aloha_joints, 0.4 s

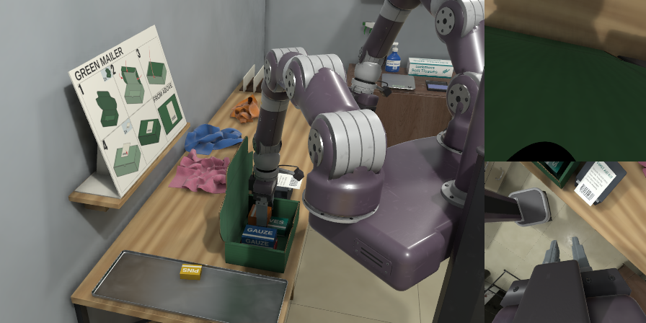R joints 17 34 22 96 26 35 -129, 444 -246 245, 0 26 -97, 100 1 0, 28. L joints -21 70 18 71 0 22 62, 472 30 54, -1 1 -100, 65 -76 -1, 72. Torso joints 949. Base. Camera -405 717 841, 72 -50 -49, -57 -82 0
[-0.369, 1.223, 0.310, 1.234, -0.006, 0.383, 1.081, 0.77, 0.291, 0.588, 0.387, 1.673, 0.445, 0.616, -2.248, 0.29, 0.949, 0.000, 0.000, 0.000]

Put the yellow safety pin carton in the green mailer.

[-0.371, 1.120, 0.331, 1.322, -0.008, 0.377, 1.051, 0.77, 0.291, 0.587, 0.388, 1.675, 0.446, 0.615, -2.249, 0.29, 0.949, 0.000, 0.000, 0.000]
